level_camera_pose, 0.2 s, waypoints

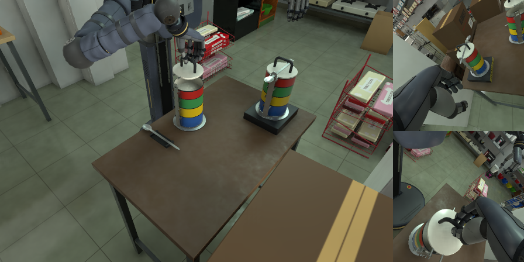R -30 450 841, 0 100 0, 60 0 80, 4, tips 15 37 124, 21 56 125, 4 56 125, -13 57 121, -28 59 110. L 395 410 1133, -1 100 -9, 8 9 99, 26, tips 15 -26 124, 21 -68 126, 4 -67 125, -12 -68 122, -28 -70 109. Camera 734, 0 69 73, 100 0 0
R492612460500600500560500580004t500500500i500500500m500500500r500500500l500500500 L599603533499600491508509599026t500500500i500500500m500500500r500500500l500500500

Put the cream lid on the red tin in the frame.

R492613460500600500561501579001t501502500i499499499m499499500l500501500 L599603533499600491507510599026i500499499m500501500
